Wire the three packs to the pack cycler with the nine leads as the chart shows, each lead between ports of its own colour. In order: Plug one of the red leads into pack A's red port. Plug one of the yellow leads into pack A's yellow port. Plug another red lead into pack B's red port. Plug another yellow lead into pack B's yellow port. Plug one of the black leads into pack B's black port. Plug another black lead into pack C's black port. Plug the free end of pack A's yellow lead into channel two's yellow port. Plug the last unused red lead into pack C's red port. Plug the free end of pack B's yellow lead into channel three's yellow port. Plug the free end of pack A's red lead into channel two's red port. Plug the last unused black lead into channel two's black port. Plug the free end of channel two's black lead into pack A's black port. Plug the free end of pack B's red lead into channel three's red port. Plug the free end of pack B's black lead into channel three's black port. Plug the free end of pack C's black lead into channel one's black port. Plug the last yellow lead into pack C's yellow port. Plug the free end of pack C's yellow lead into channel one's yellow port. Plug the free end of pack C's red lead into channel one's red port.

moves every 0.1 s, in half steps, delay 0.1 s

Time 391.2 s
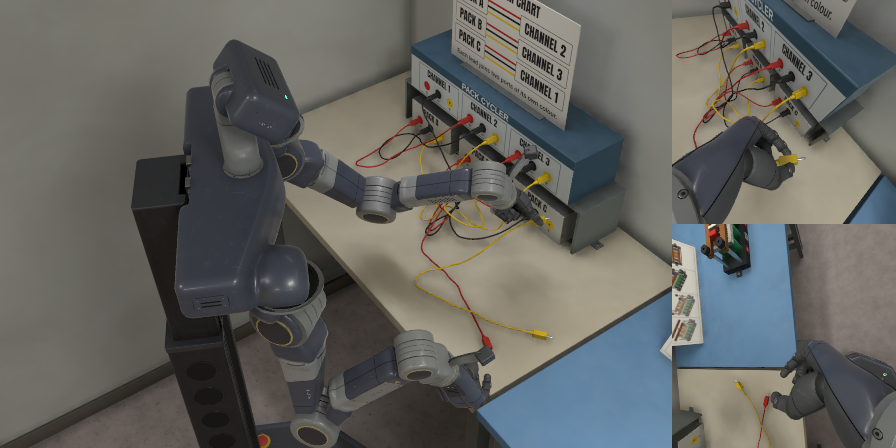C543 R550808476545543578524578443013t515527624i515567625m506543574r490541566l478539560e471825464 L591810578568572486523461411001t515465624i519441625m506456565r490459557l479460552e504802590

L497592558483474496500
L497604548485476495500
L498602546487478497500e467522501
L507580539491484498500t501482494r500499500l500499500
L516554533495490497500
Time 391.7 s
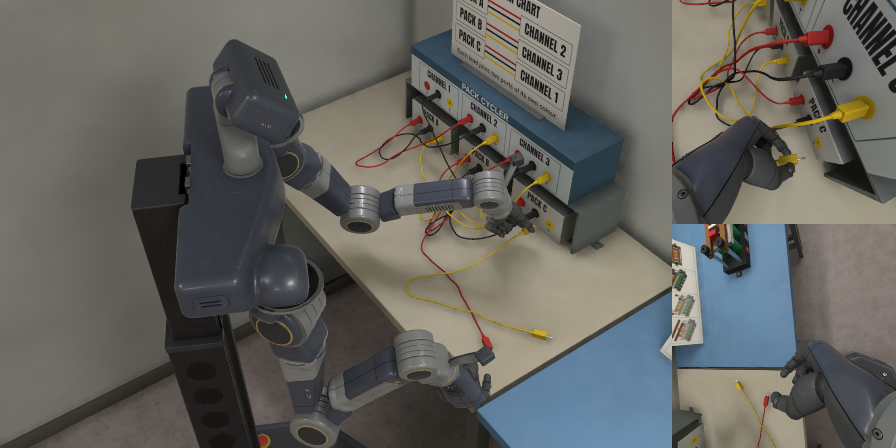C543 R550808476545543578524578443013t515527624i515567625m506543574r490541566l478539560e471824464 L592835594573568493542447426001t516465624i519441625m507455563r490458556l478459551e494810591

L522528526498496498500
L523508519
L517500511500500500500
L507498505
hold
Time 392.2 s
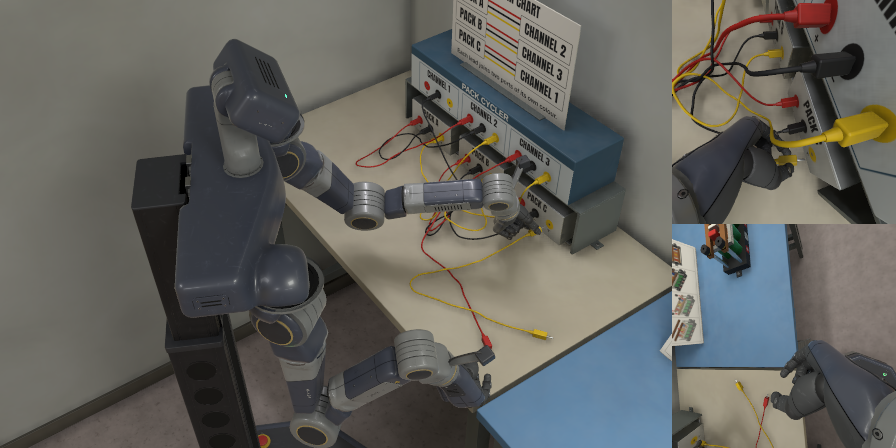C543 R550808476545543578524578443013t515527624i515567625m506543574r490541566l478539560e471824464 L597841600573568494544445429001t514464624i519441625m507455563r490457556l478458551e496808591

hold
L498498500
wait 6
L498498498
hold
hold
Lt503484494i500517493
Lt503487496i500514495m500500499
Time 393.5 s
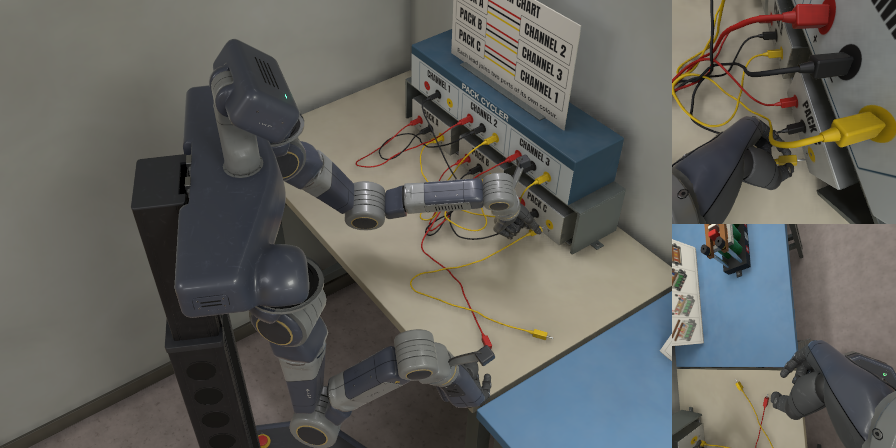C543 R550808476545543578524578443013t515527624i515567625m506543574r490541566l478539560e471824464 L597841600573568494544446429001t514464624i518441625m507455563r490457556l478458551e497808591

Lt502489497i500512496
Lt502490497i501511497
Lt502490497i501510497
Lt502490497
Lt502491497
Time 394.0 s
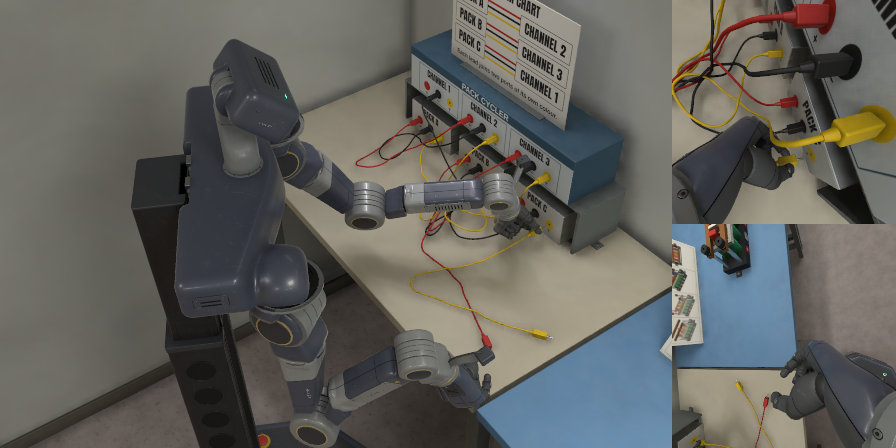C543 R550808476545543578524578443013t515527624i515567625m506543574r490541566l478539560e471824464 L597841600573568494544446429002t514465624i516441626m507455562r490457556l478458551e497808591

hold
Lt502491498i502509497m500500501
Li501509497
Lt502492498
L502498502498494502500
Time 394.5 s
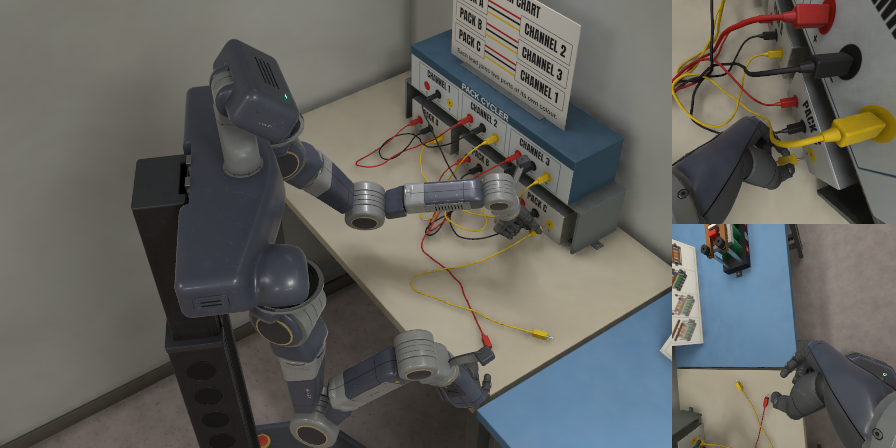C543 R550808476545543578524578443013t515527624i515567625m506543574r490541566l478539560e471824464 L597841600573568494544446429002t514465625i516441626m507455563r490457556l478458551e497808591

L507500503497488503500m500500501l501501501
L509500504497488505500r500500501
L509498504499488504500
L507498505
L507498505
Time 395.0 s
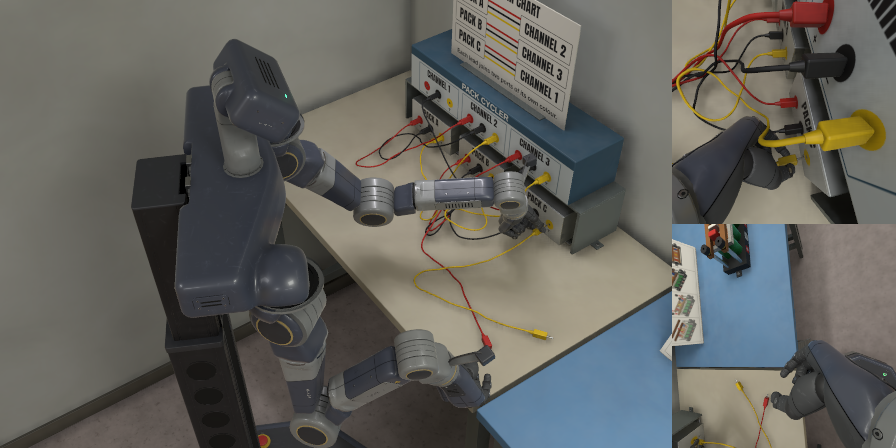C543 R550808476545543578524578443013t515527624i515567625m506543574r490541566l478539560e471824464 L600841601572570499552446434003t515466625i516441626m507455564r490457557l478459552e502804590

L507498505
L508498506
hold
hold
hold
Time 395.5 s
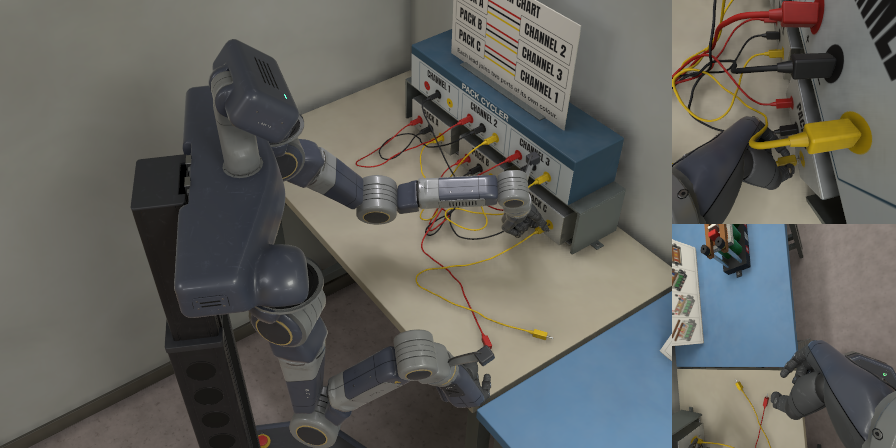C543 R549808476545543578524578443013t515527624i515567625m506543574r490541566l478539560e471824464 L602841602571570499552446434002t514465625i516441626m507455564r490457557l478459552e504803590

hold
hold
L506496499498488502500t502486495i502514495m500500501l500500501
L510494500499478504500t503477491i504522491
L513494501498476502500t504474489i505526488l500500499
L513494503498478502500m500500499r500500499
